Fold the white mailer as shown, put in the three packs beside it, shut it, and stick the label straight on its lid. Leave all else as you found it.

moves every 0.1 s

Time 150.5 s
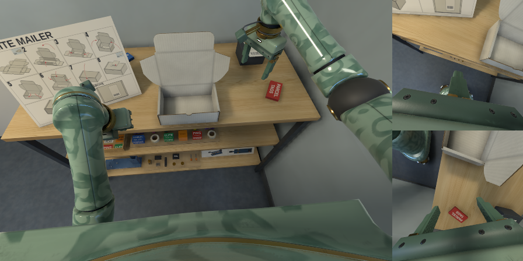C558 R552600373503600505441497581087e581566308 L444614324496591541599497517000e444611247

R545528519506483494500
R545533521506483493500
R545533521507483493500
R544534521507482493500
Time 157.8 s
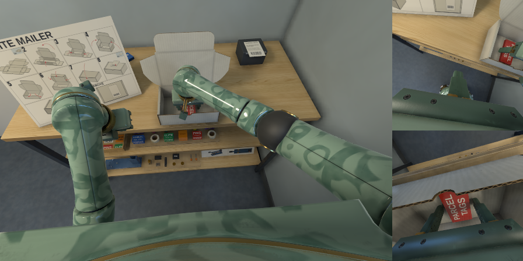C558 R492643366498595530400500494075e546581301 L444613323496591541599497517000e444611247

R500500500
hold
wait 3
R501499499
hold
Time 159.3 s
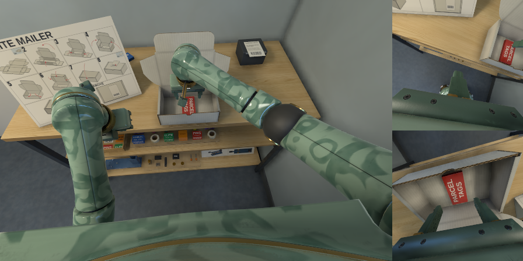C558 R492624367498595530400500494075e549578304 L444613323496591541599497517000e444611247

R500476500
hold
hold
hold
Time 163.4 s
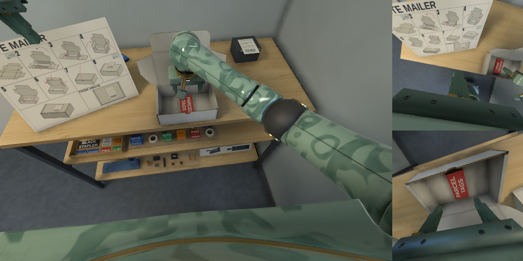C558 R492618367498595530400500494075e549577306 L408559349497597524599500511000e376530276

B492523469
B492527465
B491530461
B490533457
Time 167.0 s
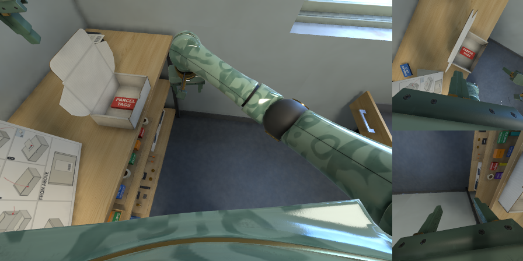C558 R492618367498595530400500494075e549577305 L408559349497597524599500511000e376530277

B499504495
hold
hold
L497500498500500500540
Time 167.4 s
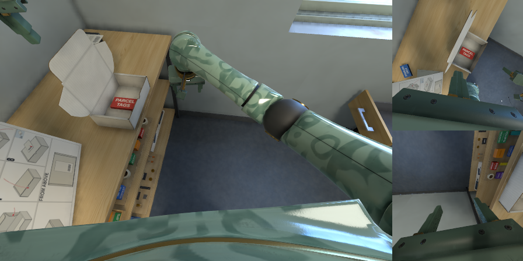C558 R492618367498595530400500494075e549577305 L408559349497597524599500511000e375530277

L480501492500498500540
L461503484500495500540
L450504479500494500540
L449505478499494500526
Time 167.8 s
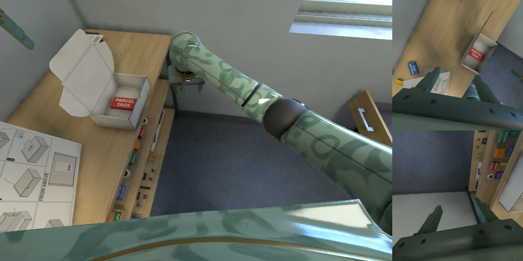C558 R492618367498595530400500494075e549577305 L392560343496597523599500517082e370531268

L450505480499494500500
L450505480499493500500
L449505480499493500500
L449505479499494500500
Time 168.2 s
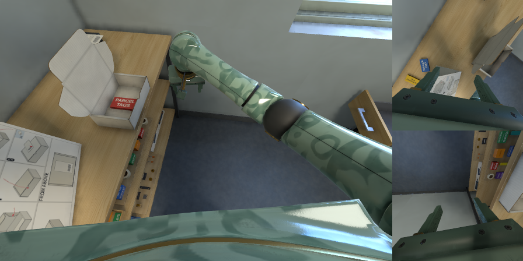C558 R492618367498595530400500494075e549577305 L371563335495597522597500526082e365532256

L450505480500494500500
L451507481500494500500
L453516483499494500500
L456526486499493500500
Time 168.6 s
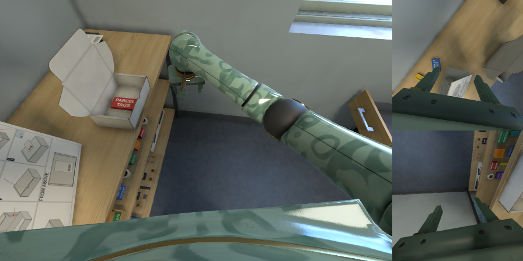C558 R492618367498595530400500494075e549577305 L351568327494598520594499534082e362533248

L457531488499493500500
L458531489500494500500
L458530489500494501500
L460531489500494501500
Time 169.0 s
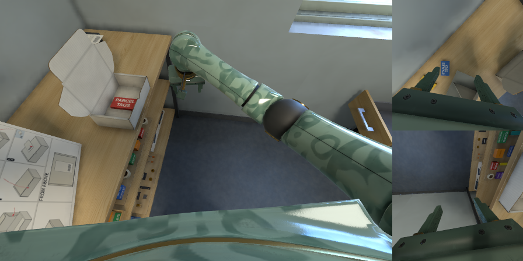C558 R492618367498595530400500494075e549577305 L333581323492598519591500543082e362535245

L469534489500494500500
L480537488500494500500
L492539487500495500500
L501541486500495500500
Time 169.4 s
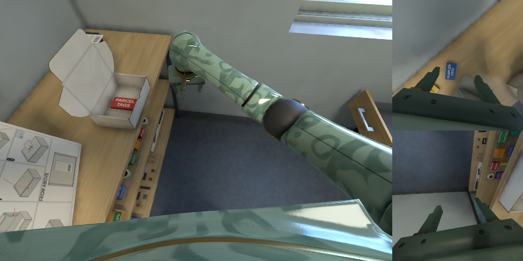C558 R492618367498595530400500494075e549577305 L326596318491598518587499549082e362538243

L505542486499495500500
L505542486499495500500
L506543486500495500500
L505542485500495500500
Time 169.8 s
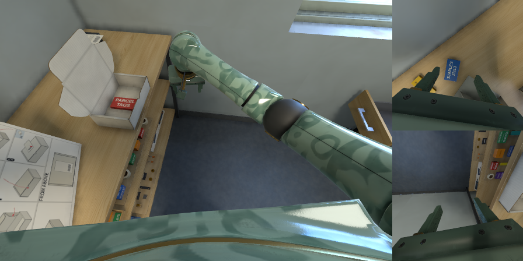C558 R492618367498595530400500494075e549577305 L328615312489598516583500556082e361540240

L505541486500495500500
L505539487500495500500
L504525492
L501509496
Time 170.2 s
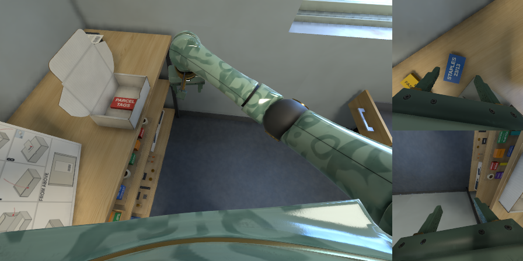C558 R492618367498595530400500494075e549577305 L329628307488598515580500560082e362542239

hold
hold
hold
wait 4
L499516498500501500500
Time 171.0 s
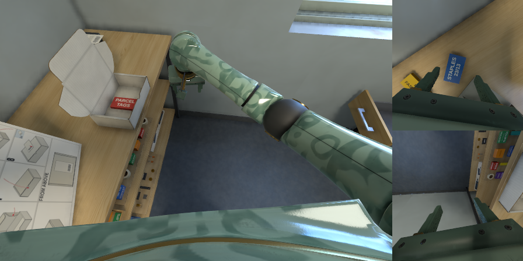C558 R492618367498595530400500494075e549577305 L329627307488598516580500560082e362542239

L498532496500502500500
L498535496500503500500
L499527497
L500521498e503508509
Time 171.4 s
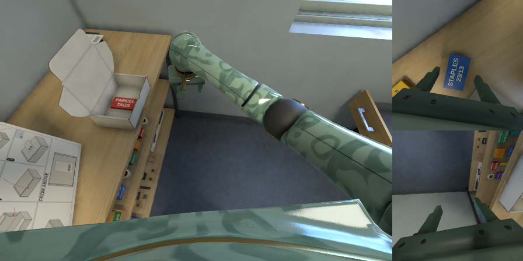C558 R492618367498595530400500494075e549577305 L328640306489598516582500558082e363548243

L501518499500500500500
L500510500
hold
hold
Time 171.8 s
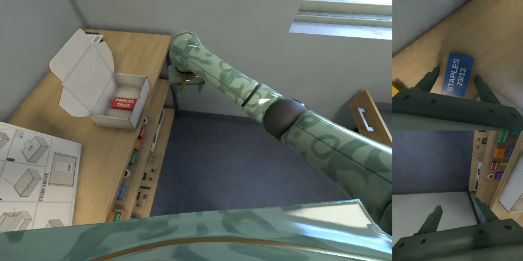C558 R492618367498595530400500494075e549577305 L328645306489598516582500558082e364550245

L500499499500500500476
hold
hold
hold
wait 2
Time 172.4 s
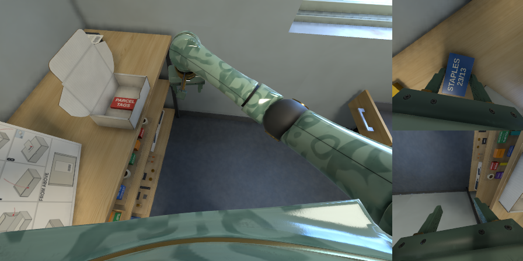C558 R492618367498595530400500494075e549577305 L328645306489598516582500558058e364550245

L500499500500500500497
hold
L500499500500500500497
hold
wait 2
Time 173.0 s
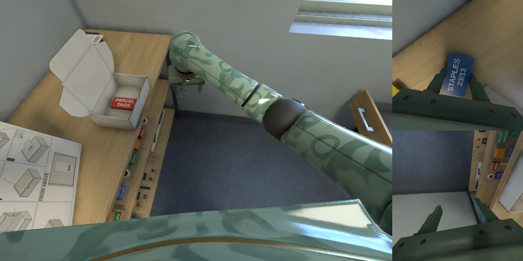C558 R492618367498595530400500494075e549577305 L328645306489598516582500558054e364550245

L501490500
L501474500
L500460499
L500456499
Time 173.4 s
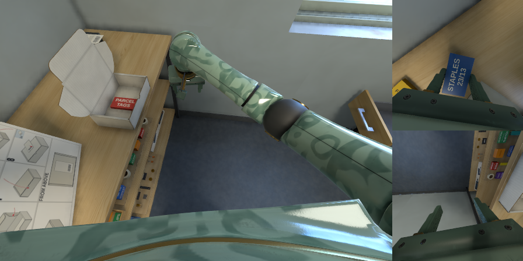C558 R492618367498595530400500494075e549577305 L328636306489598516582500558054e362545242

L500465500
L500482500
hold
hold
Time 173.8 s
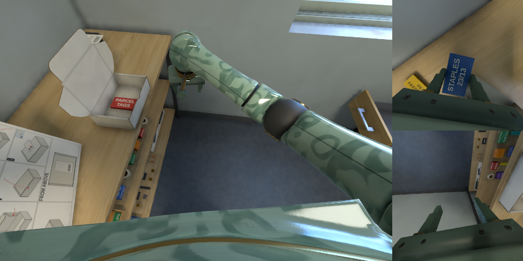C558 R492618367498595530400500494075e549577305 L328627306489598516582500558054e361542238

hold
hold
hold
L501500499
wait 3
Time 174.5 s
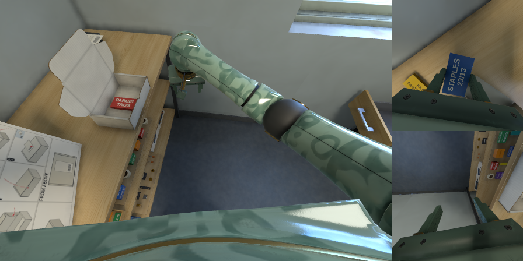C558 R492618367498595530400500494075e549577305 L328628306489598516582500558054e361542238

L499476502500503500500
L497453505500505500500
L497441506500506501500
L497441505500506501500
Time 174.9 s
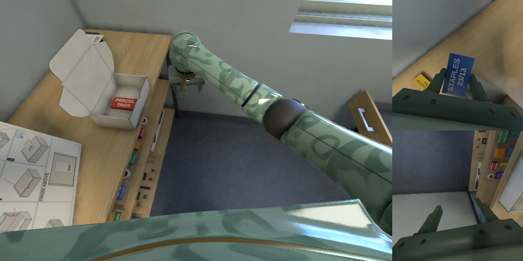C558 R492618367498595530400500494075e549577305 L327613308490598516585500553054e361538236

L497442506500506500500
L497442506500505500500
L497442506500505500500
L498443506500506500500
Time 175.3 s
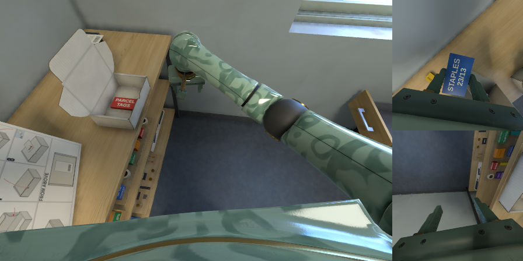C558 R492618367498595530400500494075e549577305 L326589310491598517589500546054e361535235

L505450508500506500500
L514458511500506500500
L531472516500506500500
L545484520500506500500
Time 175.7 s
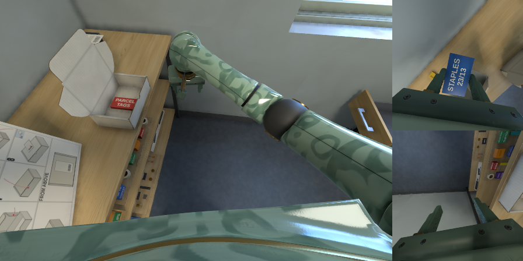C558 R492618367498595530400500494075e549577305 L332572315493598518592500538054e361534239

L552491522500506500500
L553492522500506500500
L554492522500506500500e502500518
L554492522500506500500e503498520
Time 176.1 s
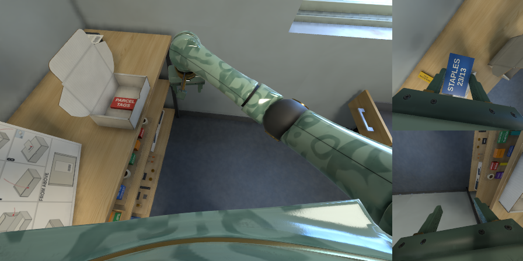C558 R492618367498595530400500494075e549577305 L353569324494598518595501530054e362535245

L553492522500505499500
L553492522500505499500
L553492522500506499500
L553491522501506500500
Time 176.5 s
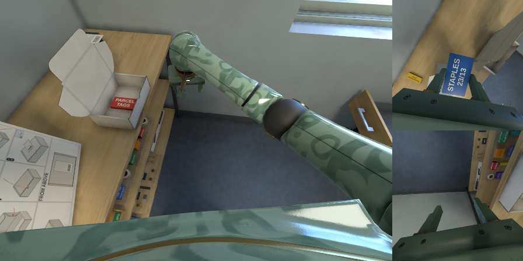C558 R492618367498595530400500494075e549577305 L375566333495598518597500523054e365534255

L553491521500506500500
L553492521500506500500
L552499521500506500500
L551506520501506499500
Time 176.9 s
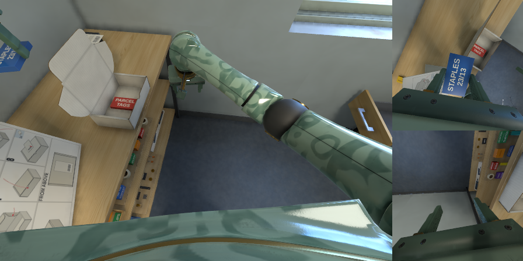C558 R492618367498595530400500494075e549577305 L397564342496598518599501515054e371533269

L549514519500506499500
L548520518500506500500
L548523518500506500500
L544524518501506499500
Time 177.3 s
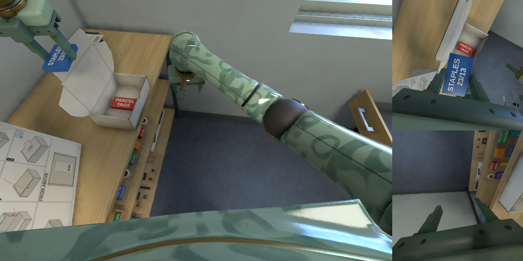C558 R492618367498595530400500494075e549577305 L417571350498598518600501506054e379536282

L528531518501505499500
L512538518501505500500
L502541519500505500500
L500542519500505500500e513528506
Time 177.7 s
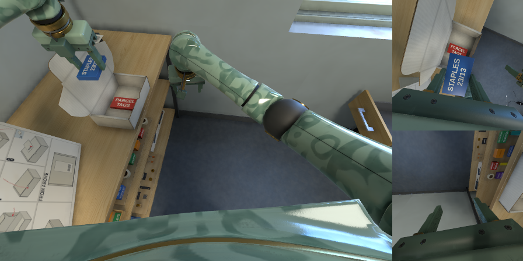C558 R492618367498595530400500494075e549577305 L425586357500598519600500499054e386545288

L500542519501505500500
L500542518501504500500
L499542518501504500500
L500542518500505500500
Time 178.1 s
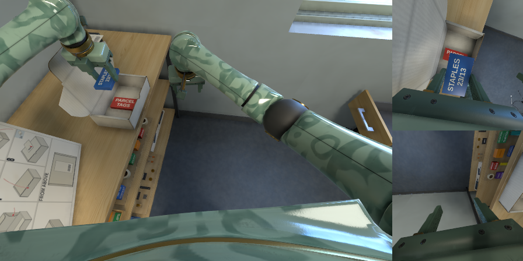C558 R492618367498595530400500494075e549577305 L426604365502598519600500492054e393555291

L500542518500505500500
L500538517501504500500
L499524511
L498509504501501501500
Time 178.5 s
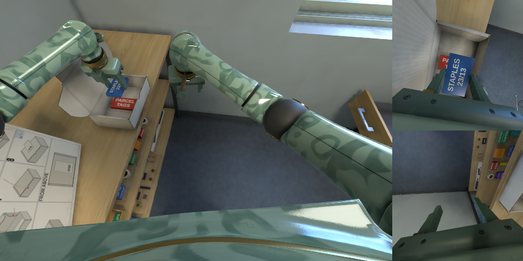C558 R492618367498595530400500494075e549577305 L427619372503598518599500486054e401561294

hold
hold
hold
hold
hold
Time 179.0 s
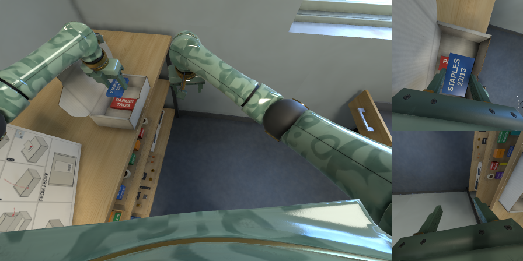C558 R492618367498595530400500494075e549577305 L426619372502598519599500486054e401562294

L499498499
hold
hold
hold
L500516499
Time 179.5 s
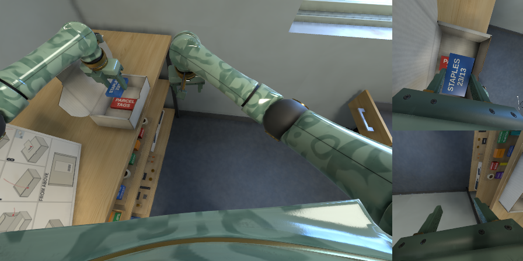C558 R492618367498595530400500494075e549577305 L426619372502598519599500486054e400561294

L500534499
L501543499
L501540500
L501531499
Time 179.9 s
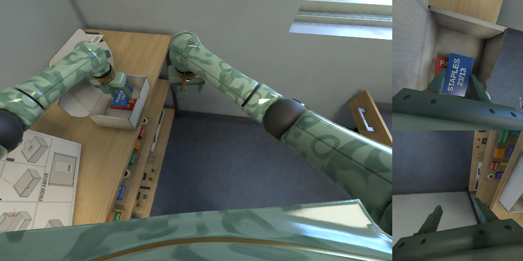C558 R492618367498595530400500494075e549577305 L426635372502598519599500486054e405568293

L500522499500500500520
L499511500
hold
L500500499
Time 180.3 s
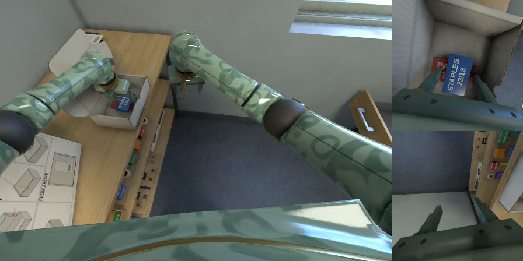C558 R492618367498595530400500494075e549577305 L426641372502598519599500486074e408570293

hold
hold
hold
L500476500
L501454499501500500503
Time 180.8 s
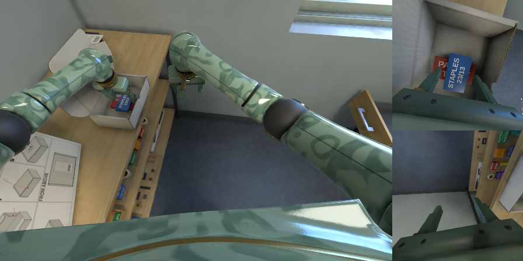C558 R492618367498595530400500494075e549577305 L426635372502598519599500486074e406569293

L502444492502498500500
L504449483502496500500
L505454473503493499500e466483484
L507457466505490499500
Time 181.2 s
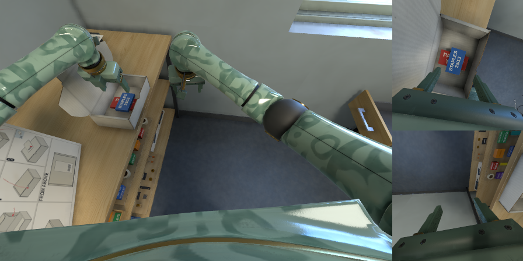C558 R492618367498595530400500494075e549577305 L427615364501597523600501494077e394562289

L508459460505489500500
L507459460505489500500
L498462461504489500500
L488465463503489499500
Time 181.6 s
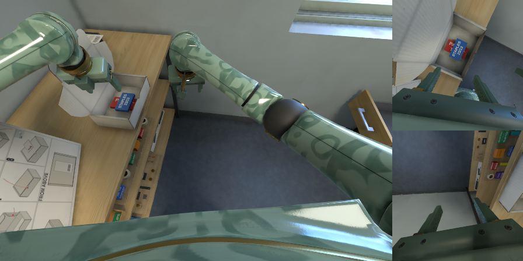C558 R492618367498595530400500494075e549577305 L428599348497595531600501509077e382555281

L475468464501488499500
L466470465500488500500
L462472466499488500500
L461472466499488500500
